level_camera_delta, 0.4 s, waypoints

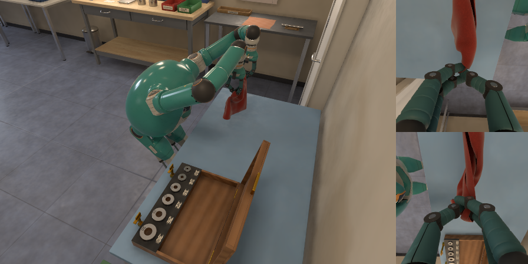R 183 686 1061, 1 100 3, 94 0 -34, 0, tips 0 -1 144, 12 -6 144, -12 5 147. L 279 688 1246, 1 100 -1, -91 1 40, 0, tips 0 4 144, 12 -3 147, -12 2 143. Base. Camera 931, 0 67 74, 100 0 0

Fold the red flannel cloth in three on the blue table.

R493491486499508501500t500527480i500482488m500472484 L487491505500500501500t500473480i500526484m500517488 B500500500
